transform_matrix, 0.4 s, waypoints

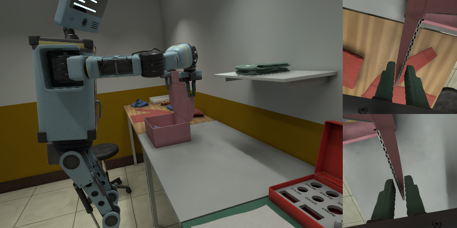R 559 -153 285, -1 -2 -100, 100 0 -1, 16. L 559 263 287, 0 3 -100, -100 0 0, 16. Base. Camera 148 -1209 466, 26 94 -24, 95 -29 -10
right matrix: 0.003 1.000 -0.006 0.559 1.000 -0.003 -0.021 -0.153 -0.021 -0.006 -1.000 0.285; gripper: 0.016
left matrix: 0.004 -1.000 -0.004 0.559 -1.000 -0.004 0.030 0.263 -0.030 0.004 -1.000 0.287; gripper: 0.016
base: 0.000 0.000 0.000

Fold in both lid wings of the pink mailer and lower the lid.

right matrix: 0.003 1.000 -0.005 0.560 1.000 -0.003 -0.019 -0.153 -0.019 -0.005 -1.000 0.274
left matrix: 0.004 -1.000 -0.003 0.559 -1.000 -0.004 0.030 0.263 -0.030 0.003 -1.000 0.275
